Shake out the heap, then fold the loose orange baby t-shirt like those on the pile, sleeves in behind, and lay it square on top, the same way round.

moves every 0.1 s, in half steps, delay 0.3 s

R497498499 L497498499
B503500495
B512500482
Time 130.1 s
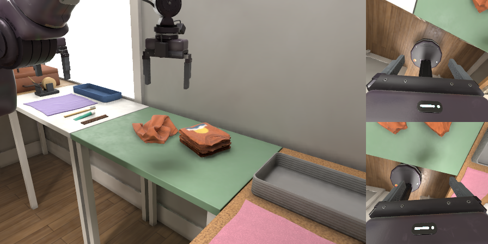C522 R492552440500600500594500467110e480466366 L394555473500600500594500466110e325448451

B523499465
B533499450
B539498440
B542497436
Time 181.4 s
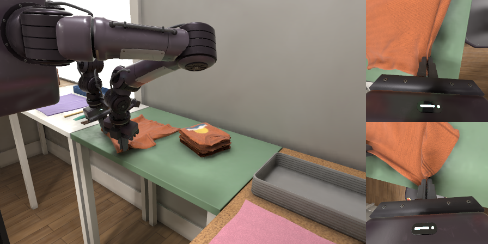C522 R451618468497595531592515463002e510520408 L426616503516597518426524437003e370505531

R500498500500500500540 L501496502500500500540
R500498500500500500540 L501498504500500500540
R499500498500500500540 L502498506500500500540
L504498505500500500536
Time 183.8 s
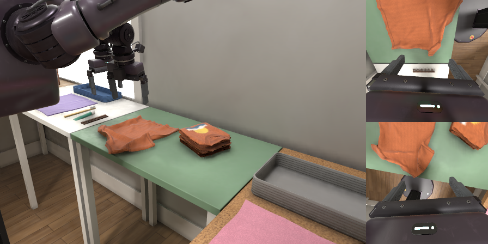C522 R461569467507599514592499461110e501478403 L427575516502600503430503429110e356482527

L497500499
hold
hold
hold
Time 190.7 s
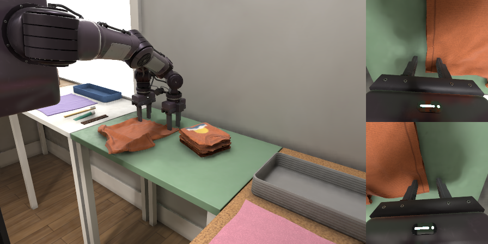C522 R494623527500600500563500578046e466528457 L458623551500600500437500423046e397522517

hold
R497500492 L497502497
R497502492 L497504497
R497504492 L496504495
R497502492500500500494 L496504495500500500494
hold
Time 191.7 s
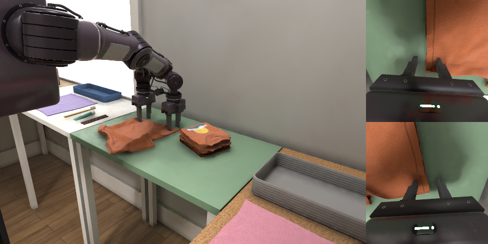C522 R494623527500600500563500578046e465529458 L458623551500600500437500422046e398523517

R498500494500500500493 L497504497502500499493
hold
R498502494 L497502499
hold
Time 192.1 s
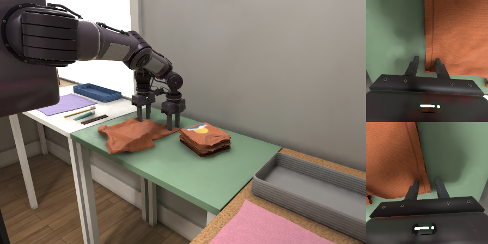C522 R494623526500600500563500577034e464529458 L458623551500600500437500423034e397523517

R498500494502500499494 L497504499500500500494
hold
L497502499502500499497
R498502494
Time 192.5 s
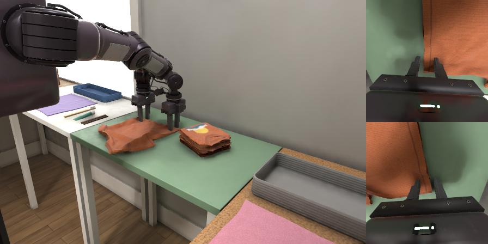C522 R494623526500600499563500578027e465529457 L458623551500600500437500422028e398523517

L497504499
hold
hold
hold
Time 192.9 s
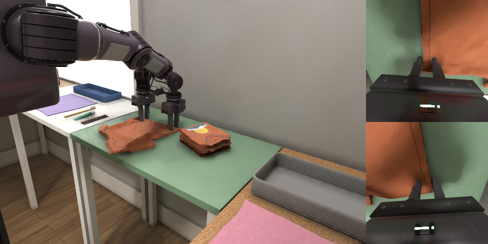C522 R494623526500600500563500577027e465529457 L458623551500600500437500422025e397523517

L497504499500500500503
hold
hold
hold
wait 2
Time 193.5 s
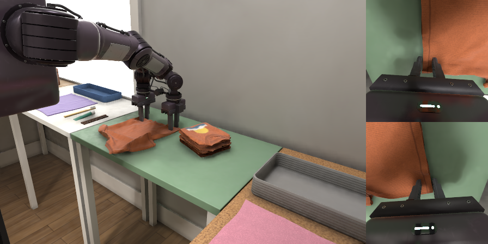C522 R494623526500600500563500577027e465529457 L458623551500600500437500422027e398523516

L497506497
hold
hold
hold
hold
hold
L497504497
hold
L497506497
hold
hold
hold
hold
L497504497
hold
L497506497
hold
hold
hold
hold
hold
L497504497
hold
L497506497
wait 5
L497504497
hold
L497506497
hold
hold
hold
hold
R498502494500500500490 L497504497502500499493
R498502494500500500490
R498502494502500499490
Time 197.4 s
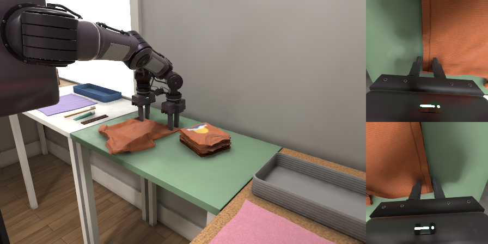C522 R494623526500600500563500577027e465529457 L458623551500600500437500422028e398523516

L497504497500500500500
R500502494500500500503 L497506497500500500497
hold
hold
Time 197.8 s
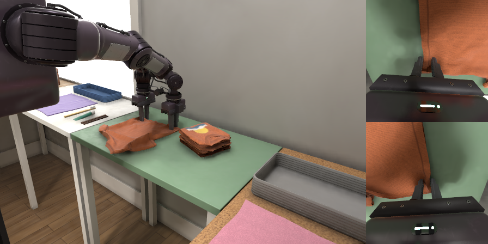C522 R494623526500600500563500577017e465529457 L458623551500600500437500422021e398523517

R498504494
R498504494502500499496 L497504497502500499494
hold
L497504499500500500500
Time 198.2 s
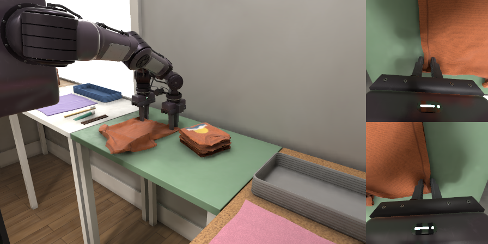C522 R494623526500600500563500577020e464530458 L458623551500600500437500422018e398523516

L497506499
R498502494
hold
R498504494499500498494 L497504499502500499495
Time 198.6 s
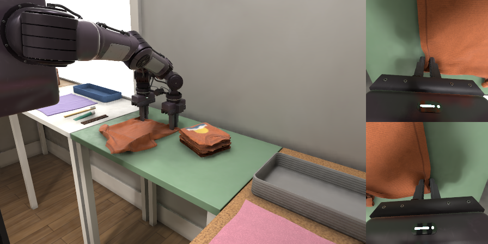C522 R494623526500600500563500577014e465529457 L458623551500600500437500422013e398523516

hold
R498504494500498500503
L497504499500500500504
R498502494
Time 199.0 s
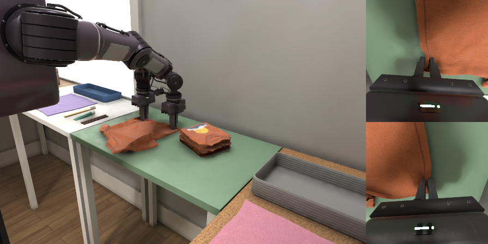C522 R494623526501600500563500577006e464529458 L458623551500600500437500422013e397523517

hold
R498504494500500500495 L497504499500500500495
hold
L497504497
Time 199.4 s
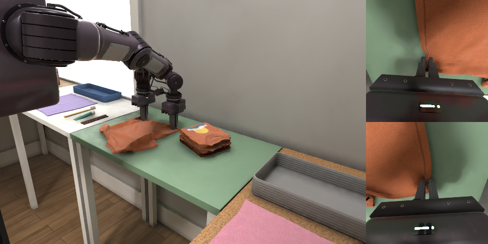C522 R494623526500600500563500578007e465529457 L458623551500600500437500422006e398523516

hold
hold
hold
hold
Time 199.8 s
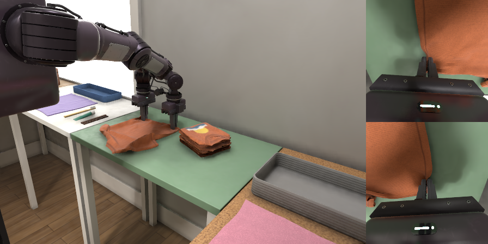C522 R494623526500600500563500578003e464530458 L458623551500600500437500422003e398523516

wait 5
R499500496503502497500 L498502501505500496500
R502496499507502495500 L502498506509500495500
R504494501510500492500 L505494509508500493500
R505490502512500492500 L505490509510500492500
R505488502512500492500 L508490510511500490500
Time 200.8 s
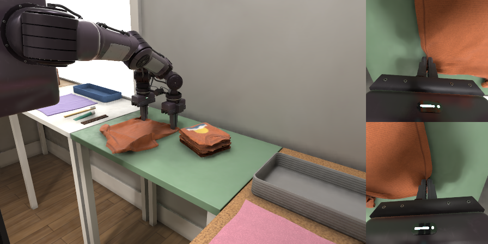C522 R494623527502600502563497577003e466528457 L458623551502600503437503422003e396522518

R506490504511500490500 L510494511513500489500
R509494507513500489500 L509496514513500489500
R508498510513500489500 L511498513513500489500
R510498511513500489500 L513498514515500488500
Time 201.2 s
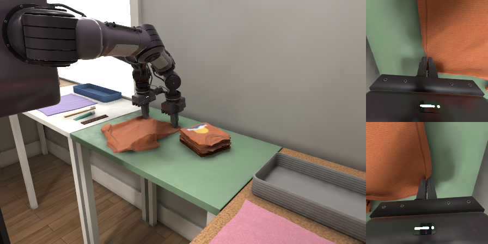C522 R496622529509599510563487577003e476523453 L461622554508599511437514423003e391520522

R511496513515500488500 L513498514515500488500
R513496512515500488500 L513496519513500489500
R512498511515500488500 L514498516513500489500
R511498513513500489500 L514498516513500489500
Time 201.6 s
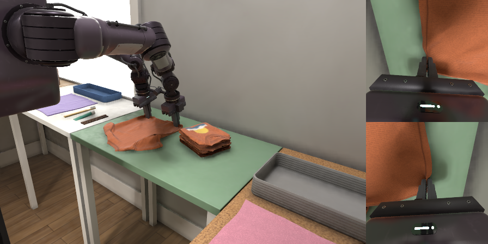C522 R498621532517596520561474575003e480521450 L464622558516596521439527425003e388520524

R513498512513500489500 L514498516513500489500
R510498511512500492500 L512498515513500489500
R510498509512500492500 L511498513511500490500
R510498509510500492500 L510498511510500492500
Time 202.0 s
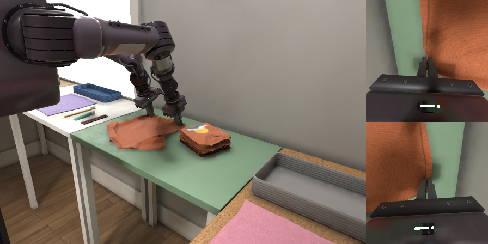C522 R501621536524592530558461571003e483521448 L467621562524592530442538428003e387520524

R509498507508500493500 L508498510508500493500
L504498505
hold
hold
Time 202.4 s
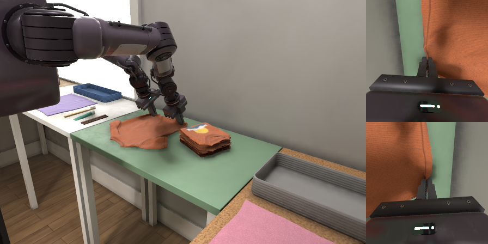C522 R504621538529588536556453568003e484522447 L470621565529588537444547431003e385521525

hold
hold
R499498498
R501498502 L500498500
R499500503
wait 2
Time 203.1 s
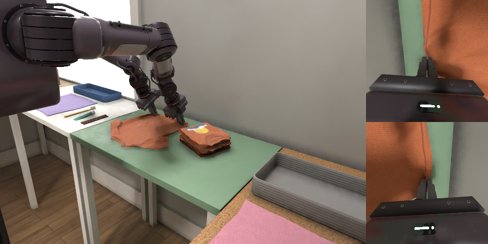C522 R504621539530588537556453568003e484522447 L470621566530588537445547431003e386522525

R501498496500500500527 L499498496500500500527
R501496496 L499496498
R499494496 L499494498
R499490498 L499492498
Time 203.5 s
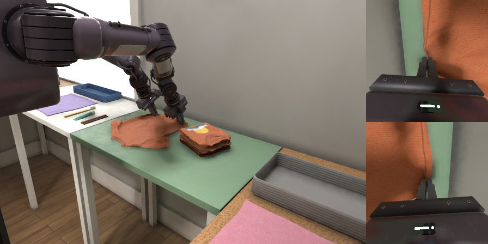C522 R504621539530588537556453568003e483522448 L470621566530588537445547431003e386522525

R499490498 L497492497
R499492496 L497494497
R499490496 L499490498
R499488498 L499488498
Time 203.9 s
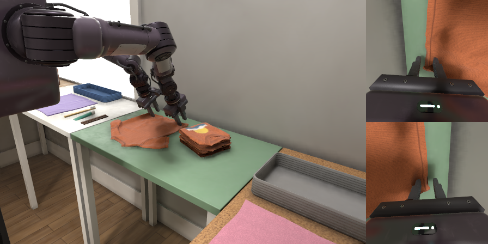C522 R504620539530588537556453568030e484522448 L470620566530588537445547431030e385521525

R499486496500500500520 L497486497500500500520
R495470491499502503500 L494474494498498501500
R493454487498504505500 L491460493496496501500
R492442484496506508500 L488448489492494503500e497470503
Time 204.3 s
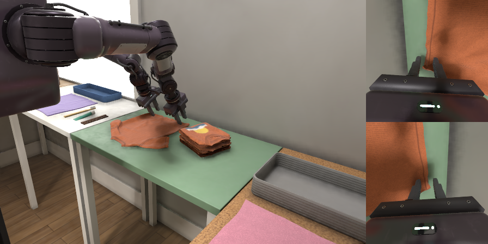C522 R504618539530588537556453568030e484520447 L470618566530588537445547431030e385520525

R490442478494510508540 L485446486491492503540
R487444475495516510540 L482446485491488503540
R486452471498522511540 L476452481490484501540
R484454465498528511537 L476454479488478502531
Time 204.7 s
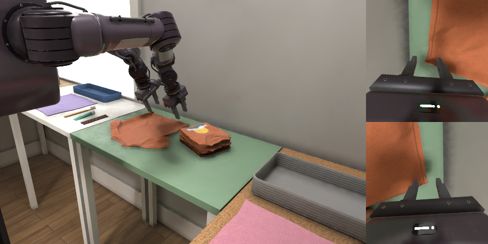C522 R502607536527591533561458567058e487513445 L468608564527590533447543427064e382513527

R482456462498532511500 L471454478488474502500
R479456459498534513500 L467454473487472500500e488476502
R479456452496536514500 L463454473487470500500
R476458449496536514500 L459456468486468503500
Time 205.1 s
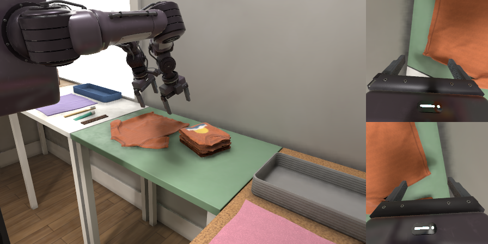C522 R499596530525593526577465553110e491507441 L463598560521593529459536416110e378508528

R475460445496536514500 L456458466486468503500
R473464442496536514500e512472479 L454462465485470501500e478480503
R471468440498536513500e508458476 L451466464485470501500e477470502
R470472438498534513500e508458474 L449470463486470503500e478462497
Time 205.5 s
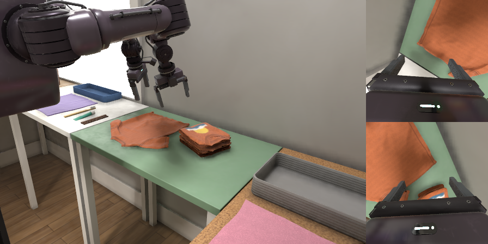C522 R494587519521596518592474530110e495504436 L454588553514596524480527406110e373503530

R471476436496534514500e507460472 L450474460488472502500e477460495
R472482438496532514500e507462470 L450478460488474502500e471468497
R473486440498530513500e504464469 L451484462488474502500e470474500
R471490442498528511500e506470468 L451488464490476501500e471478497
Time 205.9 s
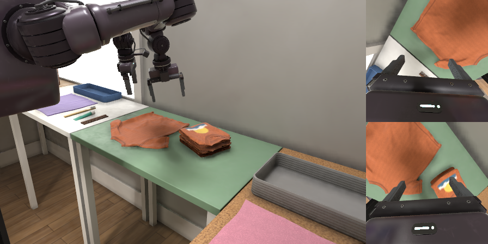C522 R488581506515598512599484505110e497494429 L444582546509598517502517401110e366495530

R474492443497524510500e511488471 L454492465490478501500e470486500
R476494449497520510500e515502471 L459494468490482501500
R479496459499518509500e513504476 L465496474492486501500
R490500476 L480498484496492499500
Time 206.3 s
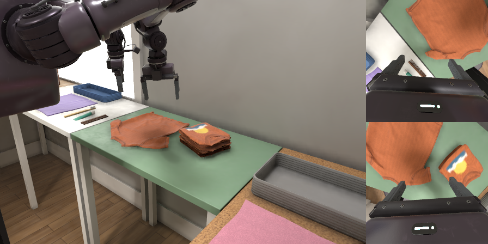C522 R483579493509599508598492484110e499488421 L433579538506599510520509402110e358490530

R497500491
L499500498
hold
R499498498500502500500
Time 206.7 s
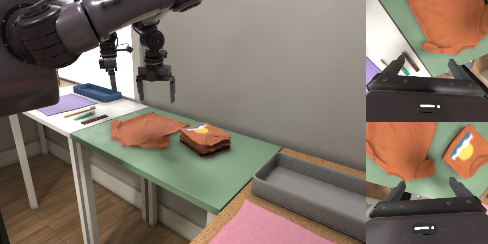C522 R480579488506600507597496476110e501489417 L429579534506600507527505404110e353490530

hold
R502506495500502500460 L498504501501496502460
R509520490498506501460 L496518506499490503460
R514532487497512503460 L495532510496484501460
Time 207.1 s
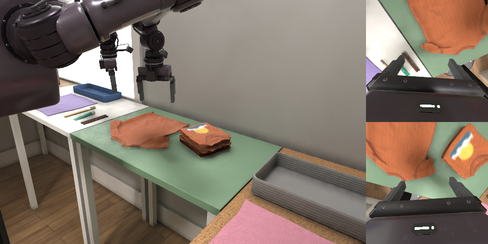C522 R480579488506600507597496475110e501489417 L429579534506600507527505404110e353490530

R518540485497514503500 L496538514496480501460
R520546485497516503460 L495544515497478503460
R518550485498518505462 L494550513496476501469
R517554483498518505500 L494554513496476501500
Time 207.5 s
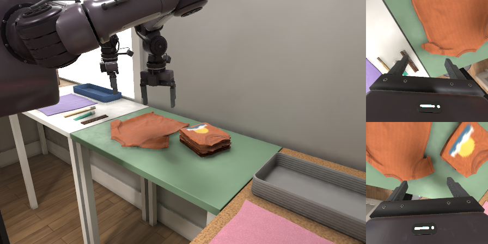C522 R483585486505600504595497468084e503492416 L428585537503600505537504407077e355494531

R516558484497518503500 L494558513495474504500
R512560487497518503500e503530509 L495558510495474504500e520530503
R509560488499518503500e501528510 L496558508496476501500e518528502
R505556490499514503500 L498556505498482501500
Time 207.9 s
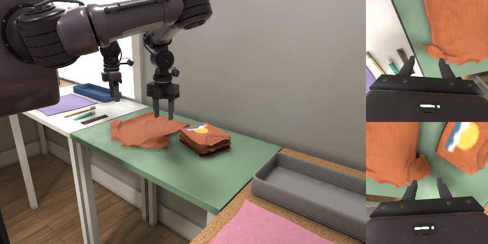C522 R487597483502600501590499456046e505500416 L427597540500600502554502416046e358501533

R504554492500510500500 L497554503500486500500
R502548495500508500500 L497548503500490500500
R503542497500506500500 L498542501500494500500
R501530496 L500530500502496499500
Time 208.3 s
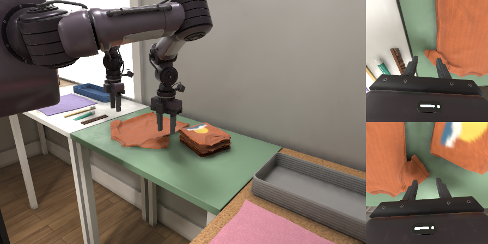C522 R489610481500600500584500446046e506506417 L427610542499600500566501425046e361507533

hold
hold
hold
L497498499
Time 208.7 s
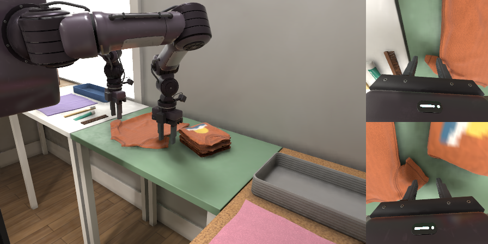C522 R489617481500600499583500444046e506510419 L427617542499600500568501427046e363511533

R500500500 L497500499
R500504500 L497504499
R499508498 L497510499
R499512496 L499512498499500498500
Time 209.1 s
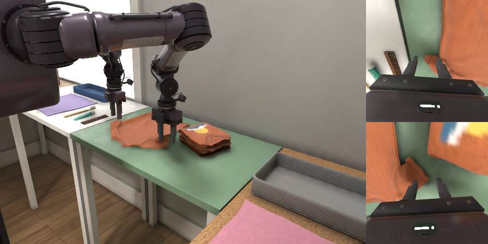C522 R490617481500600500583500444046e506510419 L427617542499600500568501427046e362511533

R497516497502502499500 L499514498
R497516499 L497516499
R499516498 L497516499
R500514500 L497514499
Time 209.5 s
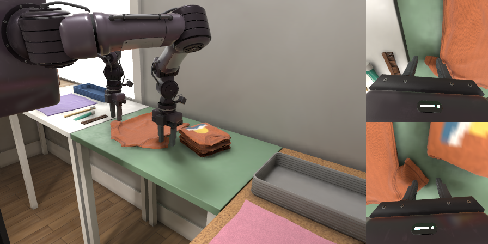C522 R489620481500600500582500443046e506512419 L427620542500600500568500427046e362513533

R499510498 L497510499
hold
hold
R497502499 L499504498
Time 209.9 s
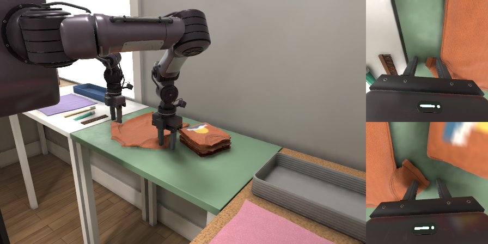C522 R490623481500600500582500443046e506514419 L426623542500600500568500427046e363515533

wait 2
R499500498
R499500498500500500494 L497502499500500500494
hold
R497500499 L499504498
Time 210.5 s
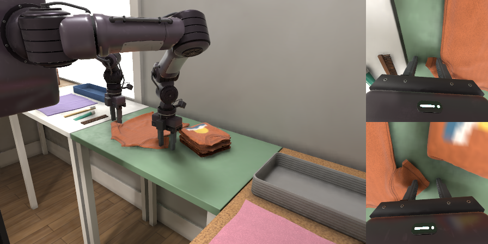C522 R489623481500600501582500443046e506514419 L426623542500600499568500427046e363515533

L499502498
R497502499
hold
R499504498500500500494 L497502499502500499494
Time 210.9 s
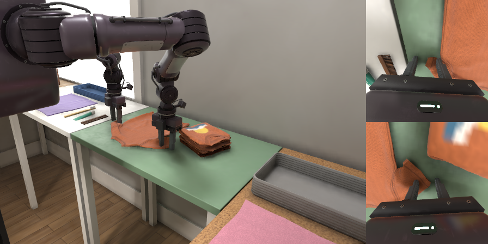C522 R489623481500600501582500443040e506514419 L427623542500600499568499427040e363515533

R497504499
R497502499499500498493 L499504498501500502493
R496504501 L501504496501500502500
R498504501498500501492 L501502496500500500492
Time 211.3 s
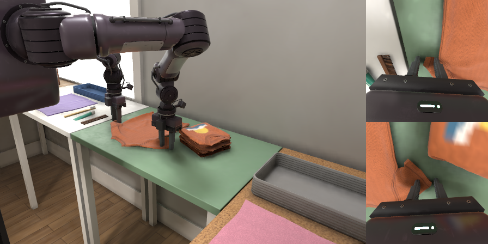C522 R489623481500600501582501443034e506514419 L427623542501600499568499427034e363515533

R496504501 L501504496
R497502499499500498494 L499504498503500501494
R498502501 L501504497
R498504501500500500495 L501504496500500500495
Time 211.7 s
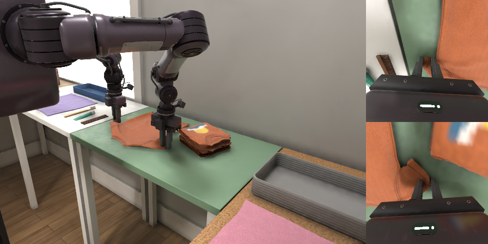C522 R488623481499600500582501443019e505514420 L427623542501600499568499427019e363515533

L501504496
R497504499500500500495 L499504496500500500495
R496504501 L501504496
R496504501 L501506496
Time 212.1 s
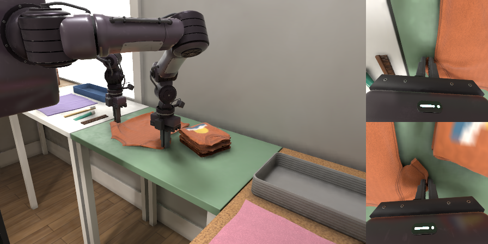C522 R488623482500600501582501443006e505514421 L428623541501600499568499427007e364515533

R496504501 L501504496
L501504496
hold
R497504499 L501504496
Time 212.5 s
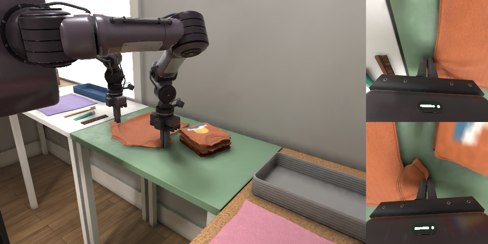C522 R487623482500600501582501443002e505515421 L428623541500600500568499427003e364515533

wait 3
R494492502 L499502496
R491480505 L499502496499500496500
R488470508497498499500 L501500496496500495500
R484466510 L499498496496500495500
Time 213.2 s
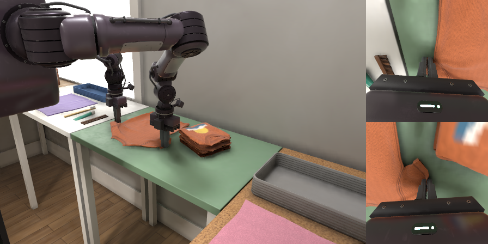C522 R487623482500600501582501443002e505514421 L428623541500600500568499427003e364515533

R481464511 L499500496496500495500
R477464514 L499500496495500493500
R475464519 L499498498495500493500
R471464521 L499500498494500494500
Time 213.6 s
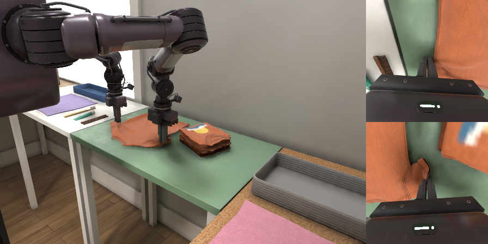C522 R484617485500600500583500444002e504511423 L428623541504600497568496427003e361516534

R467466526e484482527 L499500498493500492500
R463472528e480486533 L499498498493500492500
R460478531503500501500e481494530 L499498498493500492500
R457484534504500505500e482500527 L499500498492500490500
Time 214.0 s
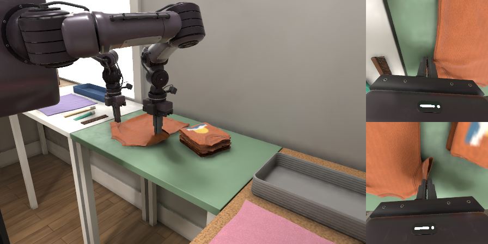C522 R479609489500600500583500444002e501508427 L428623541508599493568489427003e358516534

R457490534504500505500e479502531 L499500498492500490500
R456498532503500503500 L499498496495500491500
R456506532504500505500 L499498496495500491500
R458516532504500505500 L499500498494500494500
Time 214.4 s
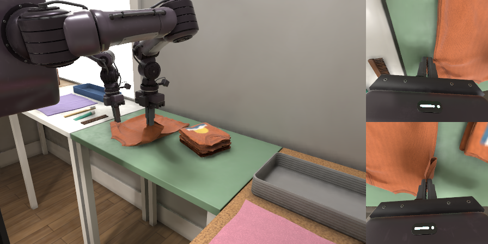C522 R470605497498600501583502444002e497507433 L428623541515598487566480428003e353517534

R461522528504500505500 L499500498494500494500
R467524526506500504500 L501498497496500495500
R472526523 L501498497499500496500
R474528517503500501500 L501500496499500498500
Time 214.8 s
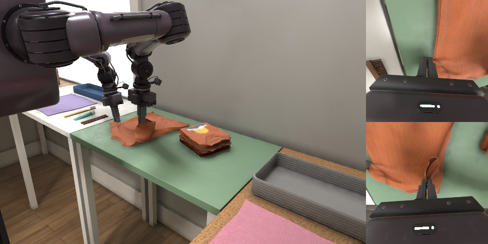C522 R460607504495600503583506444002e492511440 L428623541521596483565474429003e350518535

R477530514
R481530513503500501500 L499498498497500499500
R486528509
R489524506501500502500e484514514
